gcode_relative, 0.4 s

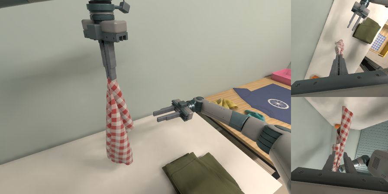R 610 -150 1105, -23 97 0, -97 -23 0, 33. L 571 36 1357, 0 1 -100, -64 -77 0, 2. Base. Head -9 34. Camera 145 -16 1549, 82 -13 -56, -16 -99 0

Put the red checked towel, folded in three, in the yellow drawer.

T1 G91 G1 X-2.5 Y8.1 Z0.0 A0.1 B0.1 C-0.4 S33.2
T2 G91 G1 X0.3 Y-0.3 Z0.3 A0.3 B0.0 C-16.4 S0.0
